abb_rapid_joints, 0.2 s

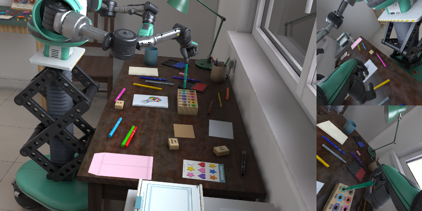R joints 83 21 -79 76 86 -49 -34, 593 57 193, 26 4 -97, 18 98 9, 1, tips 18 35 106, 18 58 107, 7 44 63, -10 43 57, -22 42 51. L joints 35 66 -28 123 104 -82 -56, 351 188 196, 0 1 -100, 17 99 1, 14, tips 17 -26 106, 17 -68 108, 6 -43 74, -10 -40 66, -22 -39 60. Torso joints 259. Base. Camera 477 -1621 780, -1 90 -44, 100 5 8
T_ROB_R: MoveAbsJ [83.1,21.4,-79.4,75.8,86.2,-49.4,-34.5], vmax, fine, tool0;
T_ROB_R: g_MoveTo 1.3;
T_ROB_R: Set_thumb [17.7,34.8,106.1];
T_ROB_R: Set_index [18.4,57.7,107.4];
T_ROB_R: Set_middle [6.8,44.4,63.1];
T_ROB_R: Set_ring [-9.9,42.5,56.6];
T_ROB_R: Set_little [-21.9,41.8,51.4];
T_ROB_L: MoveAbsJ [34.8,66.4,-28.3,123.1,103.8,-82.5,-55.7], vmax, fine, tool0;
T_ROB_L: g_MoveTo 14.3;
T_ROB_L: Set_thumb [17.3,-26.3,106.2];
T_ROB_L: Set_index [17.1,-67.9,107.6];
T_ROB_L: Set_middle [6.4,-43.5,74.0];
T_ROB_L: Set_ring [-9.9,-40.4,65.9];
T_ROB_L: Set_little [-21.7,-39.1,59.9];
Set_torso [259.1];
Set_base [0.0,0.0,0.0];

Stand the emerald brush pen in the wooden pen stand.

T_ROB_R: MoveAbsJ [82.5,21.3,-79.5,75.7,85.9,-48.9,-34.6], vmax, fine, tool0;
T_ROB_R: g_MoveTo 0.0;
T_ROB_R: Set_thumb [18.6,43.3,101.9];
T_ROB_R: Set_index [20.3,49.7,102.7];
T_ROB_R: Set_middle [6.8,43.9,63.9];
T_ROB_R: Set_ring [-10.0,42.4,56.7];
T_ROB_R: Set_little [-21.5,41.8,51.2];
T_ROB_L: g_MoveTo 14.6;
T_ROB_L: Set_thumb [17.3,-26.3,106.3];
T_ROB_L: Set_index [16.2,-68.2,107.6];
T_ROB_L: Set_middle [6.4,-43.5,74.1];
T_ROB_L: Set_ring [-10.0,-40.4,65.9];
T_ROB_L: Set_little [-21.5,-39.2,60.0];
